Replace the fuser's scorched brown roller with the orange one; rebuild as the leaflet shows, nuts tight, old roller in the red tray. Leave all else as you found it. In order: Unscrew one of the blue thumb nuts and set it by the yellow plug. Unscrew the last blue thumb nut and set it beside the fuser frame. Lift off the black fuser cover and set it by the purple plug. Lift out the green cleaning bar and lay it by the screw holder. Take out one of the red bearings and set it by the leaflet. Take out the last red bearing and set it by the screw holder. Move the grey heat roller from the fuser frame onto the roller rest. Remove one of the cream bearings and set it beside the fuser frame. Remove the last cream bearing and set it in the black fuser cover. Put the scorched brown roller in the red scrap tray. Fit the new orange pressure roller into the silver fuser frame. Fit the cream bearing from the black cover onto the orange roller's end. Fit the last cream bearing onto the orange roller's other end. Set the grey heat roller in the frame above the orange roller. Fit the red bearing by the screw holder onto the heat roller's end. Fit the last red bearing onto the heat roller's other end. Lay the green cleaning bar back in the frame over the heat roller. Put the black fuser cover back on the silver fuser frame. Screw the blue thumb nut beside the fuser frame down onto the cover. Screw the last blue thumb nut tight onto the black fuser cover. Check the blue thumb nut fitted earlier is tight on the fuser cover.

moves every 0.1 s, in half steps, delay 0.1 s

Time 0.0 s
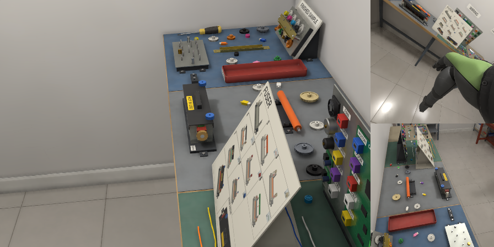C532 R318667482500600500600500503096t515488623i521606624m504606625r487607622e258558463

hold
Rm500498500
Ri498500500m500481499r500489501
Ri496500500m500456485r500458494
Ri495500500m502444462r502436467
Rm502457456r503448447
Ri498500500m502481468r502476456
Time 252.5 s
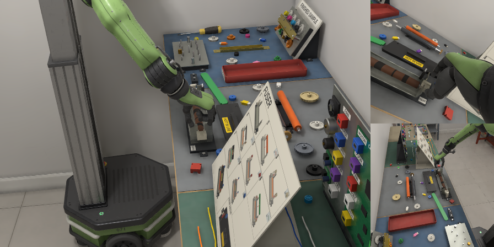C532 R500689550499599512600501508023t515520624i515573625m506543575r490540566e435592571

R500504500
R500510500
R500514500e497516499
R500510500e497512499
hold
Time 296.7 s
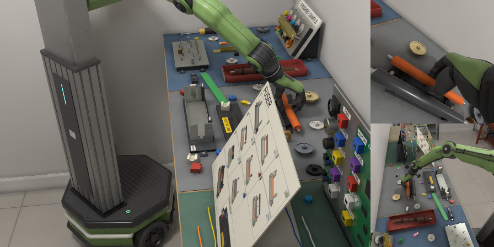C532 R572704590498600498600502507019t515530624i523564625m506564625r490540561e496614612

R500488500r500501497e500488500
R500474500e499474498
R499460503e500464500
R498448501r500501498e501456502
R498440501e504452503
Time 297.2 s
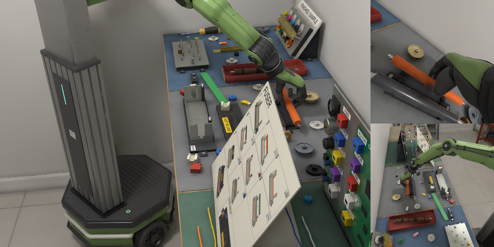C532 R573698590498600499600502507019t515530624i523564625m506564625r490541558e496609612

R498444501e503454501
R497450504r500501499e501456502
R495452503e500456500
R495450503e500456500
R495452503e500456500
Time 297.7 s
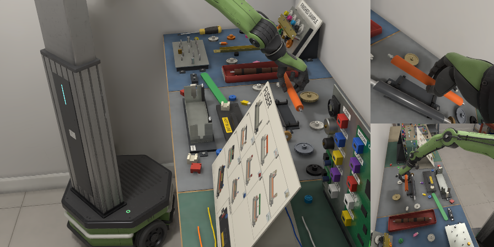C532 R573685590497600499600503508019t515530624i523564625m506564625r490543556e497596612

R496452502e500456500
R496452502e500456500
R496450502e500456500
R496452502e500456500
R496452502e500456500
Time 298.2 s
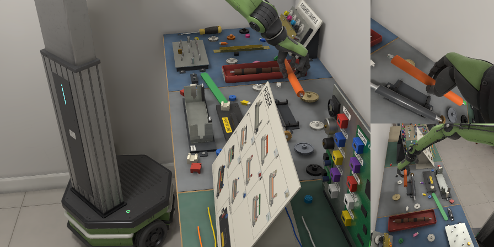C532 R573672590497600499600503508019t515530624i523564625m506564625r490543555e497583612

R496458502e499458498
R497468504e496464497
R497482504t500512497e497480499
hold
hold
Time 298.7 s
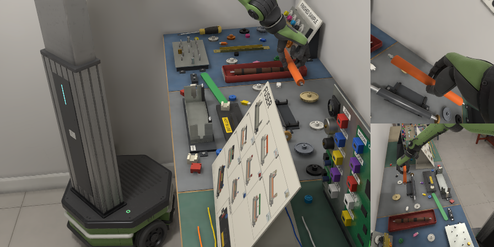C532 R572665590498600498600502507019t515530624i523564625m506564625r490543555e496573612

R502498499
hold
hold
R491504525506492506500
R480512552509484513500
R476518572510478515500
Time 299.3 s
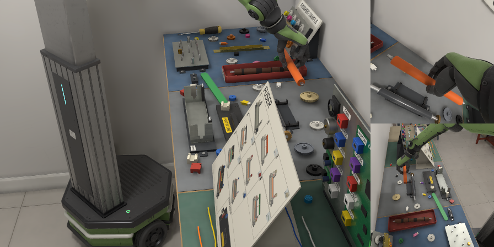C532 R572665592496600500599504509019t515529624i523564625m506564625r490543555e496573612

R471522584512474514500
R467522591513470511500
R465522592512470509500
R463522591508470507500
R464522592507470505500
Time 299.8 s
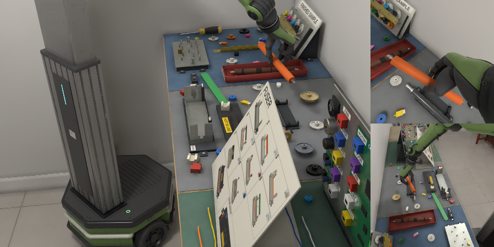C532 R563672615483598508593513534019t514529624i523564625m506564625r490543555e498572613

R464520592507474501500
R462520593504476498500
R459522593499476494500
R459520593497480490500
R460516590493486488500
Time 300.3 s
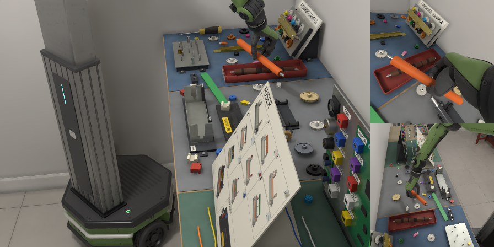C532 R553678640482598506581512557019t514529624i523564625m506564625r490543555e500571615

R459512584491490484500
R465508566495494478500
R473504547499498478500
R484502525501500486500
hold
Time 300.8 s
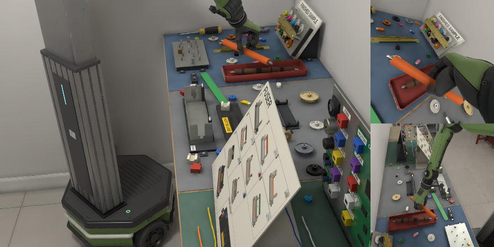C532 R544681659498600500578502563019t514529624i523564625m506564625r490543555e496575611

hold
hold
hold
B500500493
B500500481
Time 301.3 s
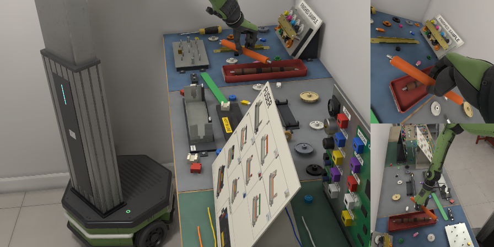C532 R543682660500600500578500563019t514529624i523564625m506564625r490543555e494576610

B500500467
R499500498 B500500455
B500500444
R499500498 B500500435
R499498498500502500500 B500500430
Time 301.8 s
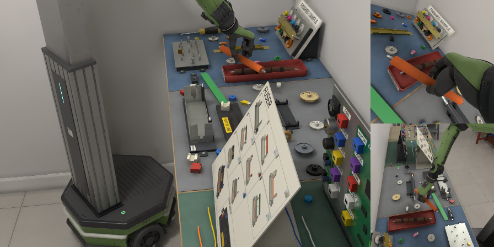C532 R537682641500600500585500552019t514529624i523564625m506564625r490543555e482576598

B500500427
B500500426
B500500426
B500500430
B500500436
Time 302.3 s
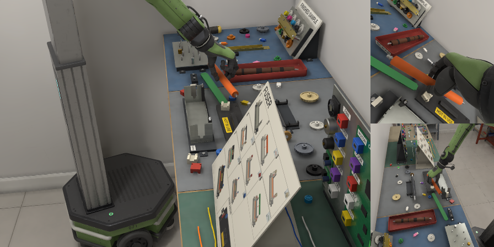C532 R517682605500600500597500526019t514529624i523564625m506564625r490543555e453576579

B500500445
B500500456
R502498504 B500500468
B500500481
R502498504
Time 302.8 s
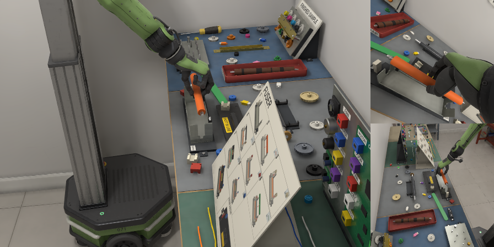C532 R498682584500600500600500507019t514529624i523564625m506564625r490543555e429576571

R502498504500498500500
hold
hold
hold
hold
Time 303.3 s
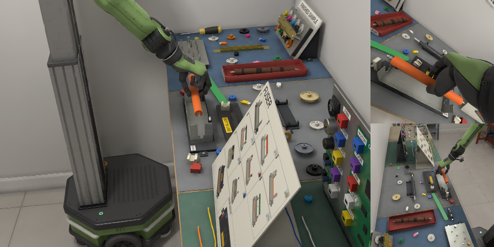C532 R497682583500600500600500507019t514529624i523564625m506564625r490543555e428576571

R503494505500498500500
R507490510
R507492510
hold
Rt502513497i500494499m500492497
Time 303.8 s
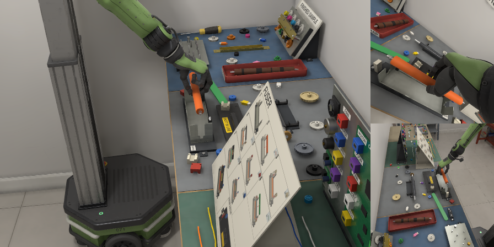C532 R498680584500600501600500508019t514529624i523564625m506564625r490543555e429575571

hold
hold
R502498499496500500500
R502498499493502499500
hold
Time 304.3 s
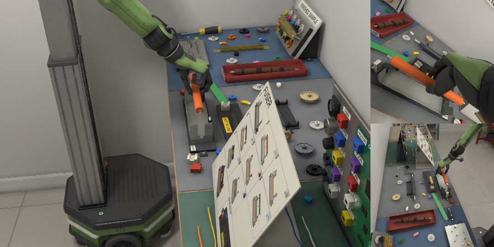C532 R498680584500600499600500508019t515529624i524563626m506563625r490543555e429575571

hold
R501500502503498501500
R501500502505498502500
R501498502504500500500
hold
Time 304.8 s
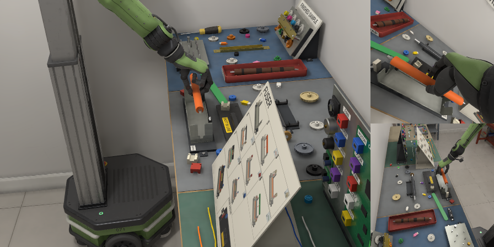C532 R498680584500600499600500508019t515529624i524563626m506563625r490543555e430575571

hold
hold
R500504500
R500516500e504516500
R501532502e500532500
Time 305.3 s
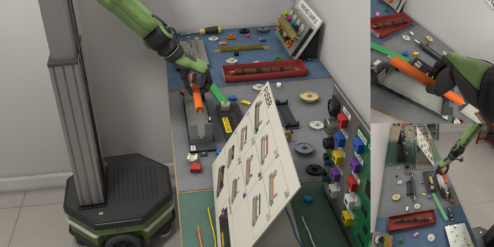C532 R498681584500600500600500507019t515529624i524563626m506563625r490543555e429575571

R501546502e496546500
R503554501e488556499
R503552501e491550500
R503550501e497546499
R504544503e507538501
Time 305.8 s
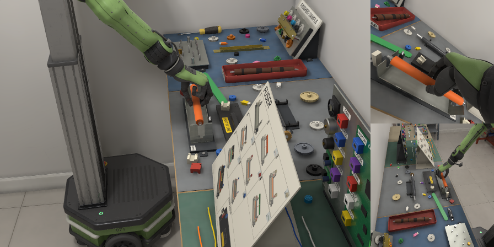C532 R498693584501600500600499507019t515529624i524563626m506563625r490543555e428590571

R504530503e518524499
R504512503e512508501
Re504500500
hold
hold
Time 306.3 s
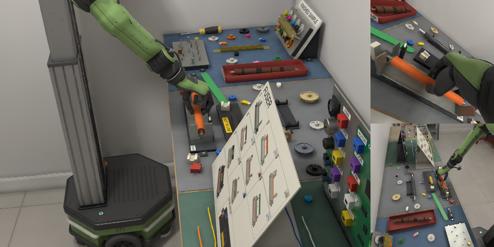C532 R498699584500600500600500507019t515529624i524563626m506563625r490543555e430593571

hold
R500502500
R500510500e503510501
R500522500e504520500
R501524502e504524500
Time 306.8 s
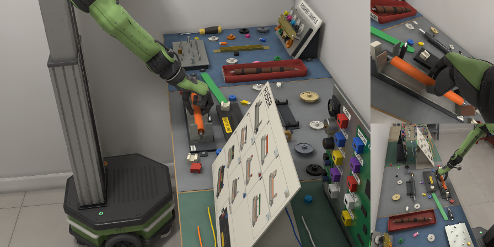C532 R498700584500600500600500507019t515529624i524563626m506563625r490543555e429594571

R501514502e502516499
Re500504500
hold
hold
R500500500
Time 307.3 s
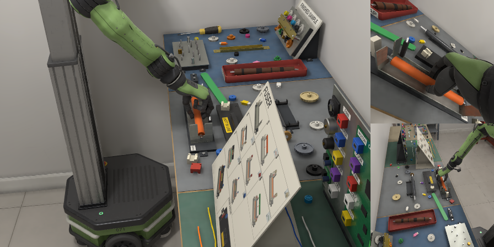C532 R498703585500600500600500507019t515529624i524563626m506563625r490543555e429598571

Rt500511497i499495498m500494497
Rt500505499i500498499m500498499
Rt500499500i500501500m500501500
Rt500498500i500502500m500502500
Rt500497500i500503500m500503500
Rt500496500i500504500m500504500
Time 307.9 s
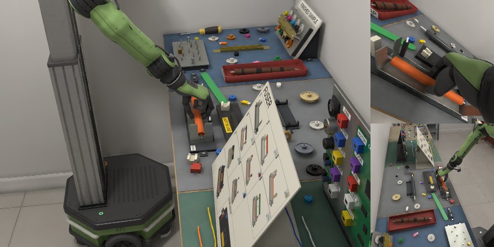C532 R498703584500600500600500507022t515528624i524565625m507565625r490543555e429598571

Rt500495500i500505500m500505500r500499504
Rt500497500r500499505
Rr500499506
Rr500499506
Rr500499505
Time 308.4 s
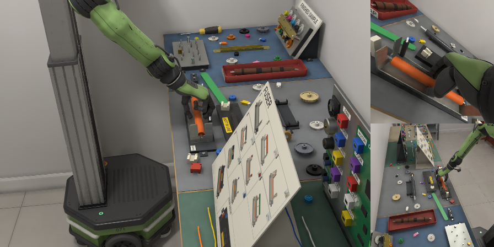C532 R498703584500600500600500507032t515523624i524570625m507570625r490542560e429598571

Rr500499504
hold
hold
R500498500
R500486500e503486501
R500470500e503470501
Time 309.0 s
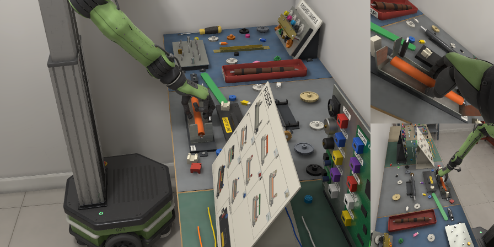C532 R498703584500600500600500507033t515523624i524571625m507571625r490540566e429598571

R498462501e500462500
R498466501e500466500
R498482501e500480500
R500496500
hold
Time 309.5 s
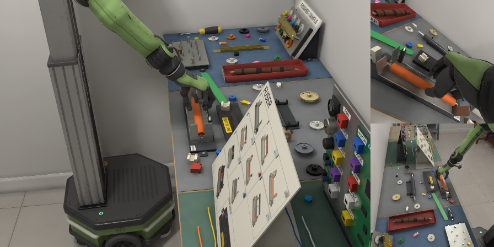C532 R498695584500600500600500507033t515523624i524571625m507571625r490540566e429590571

hold
hold
hold
Rt500498501i499503501m500499499
Rt500489501i498513502m499488492
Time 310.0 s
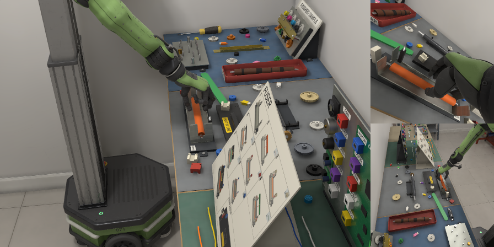C532 R498695584500600500600500507033t515523624i524571625m507571625r490540566e429590571

Rt500477501i496525501m498476475
Rt500470499i494529498m499477461
Rt500475497i494522496m500485463
Ri497512497m501496475
Ri497504498m501498491
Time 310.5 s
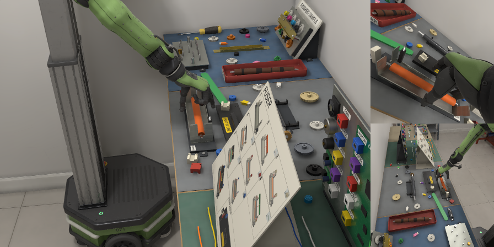C532 R498695584500600500600500507065t515493625i518601625m505545587r490540566e429590571

Rm500500495
Rm500500497
hold
hold
hold
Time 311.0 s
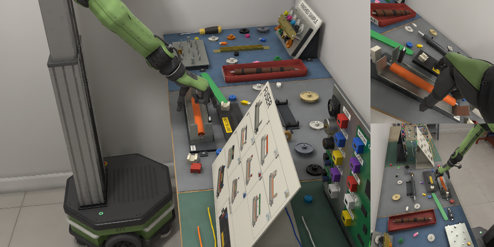C532 R498695584500600500600500507071t515488623i515605623m506544574r490540566e429590571

hold
R509492509491504496500t500512501i500486502
R518486517480508488500t500517501i500481502
R521488523477512483500t500516501i500483501
R524492523478514480500t500513500i500487500
R527496524477516483500t500514500i500487500
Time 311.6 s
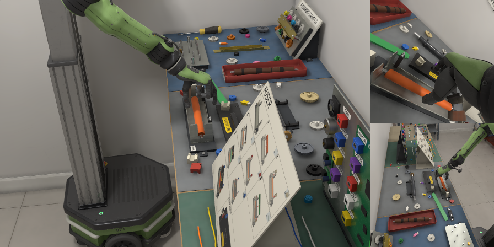C532 R502693587509599487600491501046t515504624i515587625m506544574r490540566e424596571

R533500528478518489500t500513500i500488500
R539502531479518495500t500510500i500495500
R546502534481518506500t500502500i500496500
R552504538484518513500t500501500i500498500
R558506539490514519500t500498500i500499500
